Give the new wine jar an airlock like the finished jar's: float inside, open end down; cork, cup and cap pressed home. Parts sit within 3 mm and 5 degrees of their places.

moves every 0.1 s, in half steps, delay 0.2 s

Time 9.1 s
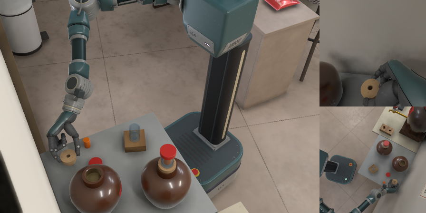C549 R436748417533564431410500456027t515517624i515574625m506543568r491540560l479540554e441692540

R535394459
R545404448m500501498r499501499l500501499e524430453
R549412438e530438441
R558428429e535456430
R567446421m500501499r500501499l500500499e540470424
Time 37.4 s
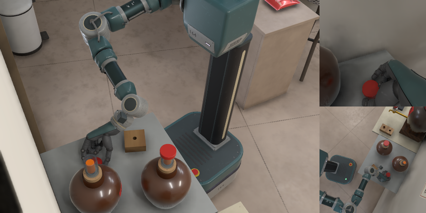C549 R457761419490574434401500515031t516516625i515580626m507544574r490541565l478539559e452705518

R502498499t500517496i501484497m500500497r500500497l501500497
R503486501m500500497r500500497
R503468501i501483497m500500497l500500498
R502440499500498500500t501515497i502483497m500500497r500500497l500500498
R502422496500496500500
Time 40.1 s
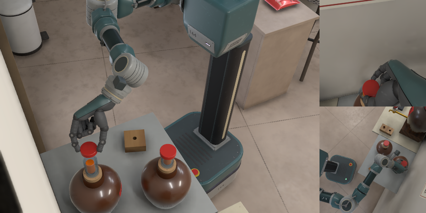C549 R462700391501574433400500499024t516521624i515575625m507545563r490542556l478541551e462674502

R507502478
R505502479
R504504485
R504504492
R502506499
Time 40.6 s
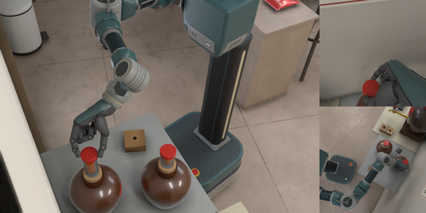C549 R463701386501575433400499498024t516521624i515575625m507545563r490542556l478541551e465674499

R503510501
R503512501
R503514501
R503514501
R501512502
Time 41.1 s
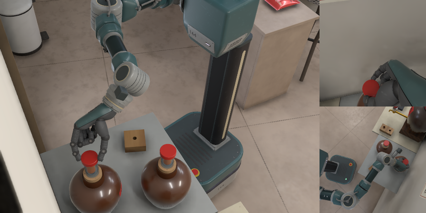C549 R463703385500574433400499499024t516521624i515575625m507545563r490542556l478541551e466675498

R501506502
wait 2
Rt500505499i500495499
Rt500502500i500498500
Rt500499500i500501500
Rt500499500i500501500
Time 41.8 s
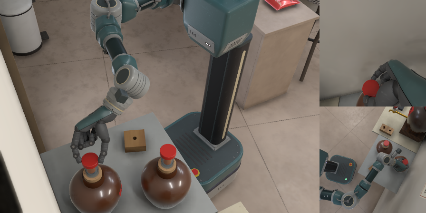C549 R463705386500574433400499498024t516521624i515575625m507545563r490542556l478541551e466676498

Rt500498500i500502500
Rt500498500i500502500
Rt500496500i500504500
Rt500496500i500502500m500499504r500500503l500499501
Rm500500506r500499504l501498505
Rm500500506r500497504
Rt500497500i500502500m500500506r500499505l500499503
R503494501m500499505r500499505l500500502
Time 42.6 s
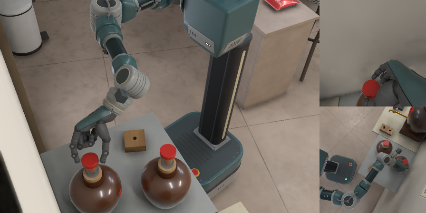C549 R463705386500574433400499499032t515515625i515579625m507544567r490542559l478540553e466676498

R504486502i500502500r500501503l500500502
R508478502r500500502
R516476502r500500502l500500502
R530482501
R544490501
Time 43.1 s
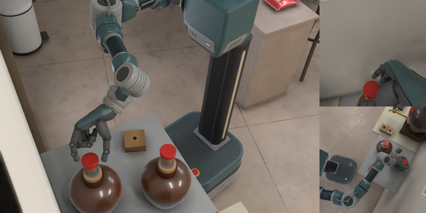C549 R463703386500574433400499499035t515512625i515581625m507543574r490541565l478539558e466675498

R542500501
R528508503
R514516503
R506520501
R503522501
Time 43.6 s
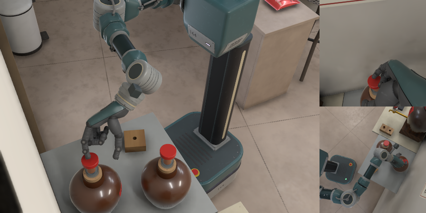C549 R471702386500574433400499499036t515512625i515582625m507543574r490540566l478539559e468674497

R503528501
R503536501i498500500
R503544498
R502550496i496500500
R504556495i494500500
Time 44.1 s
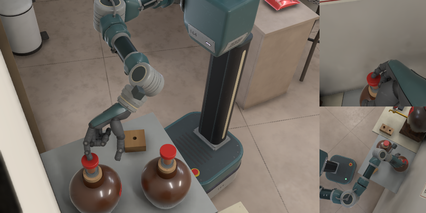C549 R472704387499573432400497499036t515512625i518582625m507543574r490540566l478539559e468675497

R503560493
R500564493i491498500
Ri490496500
R496560491i489495500
R495546489i488494501
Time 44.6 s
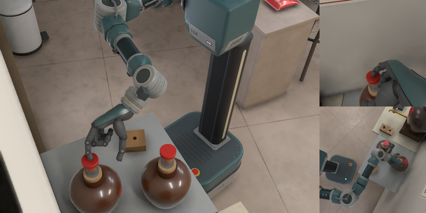C549 R473705387496571430400493499037t515512625i522585625m507543574r490540566l478539559e468676497

R497506492502500499500t500498500i490495501
Ri490495501
Ri490497499
Ri492498499
hold
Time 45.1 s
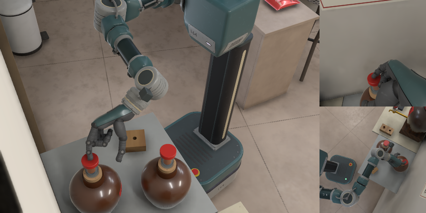C549 R472704386492570429401488499037t515511625i515582626m507543574r490540566l478539559e468675496

R502516503i494499499
R501516502
R501514502i495499498
R501512502i496500498
R501510502
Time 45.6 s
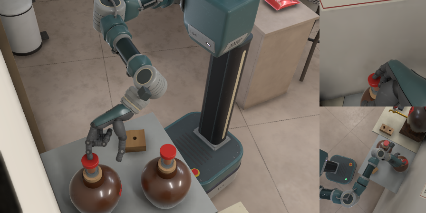C549 R472703386494571429400490499038t515510625i513582626m507543574r490540566l478539559e468674497

R501508502i497500499
R501506502
R502504499i497500500
R502502499i498500501
R503498501t499498500i498502501
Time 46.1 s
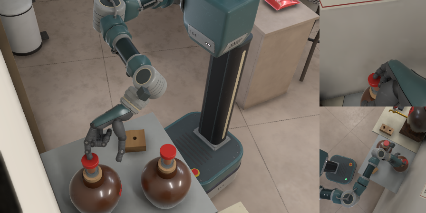C549 R472703386495571430400491499038t515510625i513583624m507543574r490540566l478539559e468674497

R503484505499500498500t499493500i498509500
R508468512t500488500i499516499
R525466534495496496500i501512500
R544478557493494493500i503504500
R553494575492492491500
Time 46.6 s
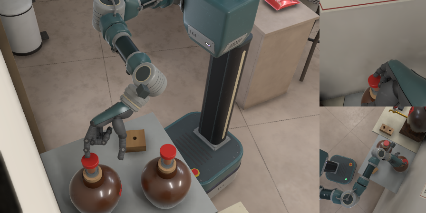C549 R472701387495571430400493499049t515503625i512592625m507543574r490540566l478539559e468673497

R555502578492492491500
R552508569492492491500
R545510559493494493500e473520528
R534508542497496495500e480516521
R526506531
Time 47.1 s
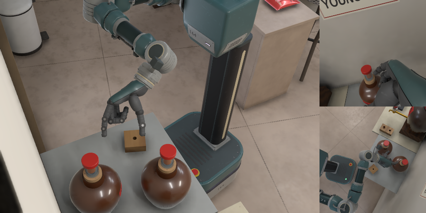C549 R484698403505566425400499493057t515497624i515596625m507543574r490540566l478539559e459672507

R516504516500498500500
hold
hold
hold
hold
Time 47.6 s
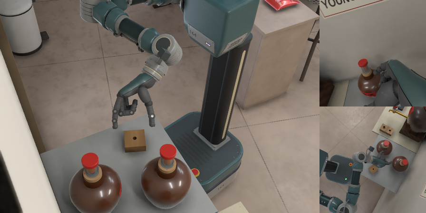C549 R490700410508564424400501491057t515497624i515596625m507543574r490540566l478539559e456673510

hold
hold
hold
hold
hold
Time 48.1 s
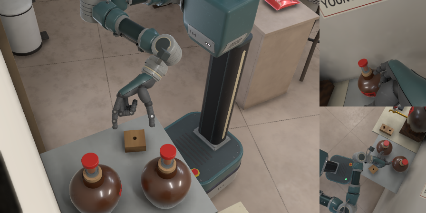C549 R489700410508564424400501491057t515497624i515596625m507543574r490540566l478539559e456674510

hold
hold
hold
hold
hold
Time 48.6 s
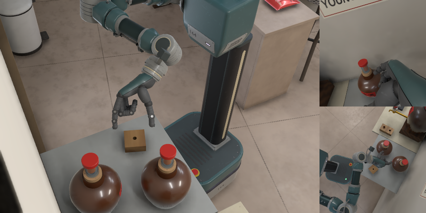C549 R489700410508564424400501491057t515497624i515596625m507543574r490540566l478539559e456674510

done
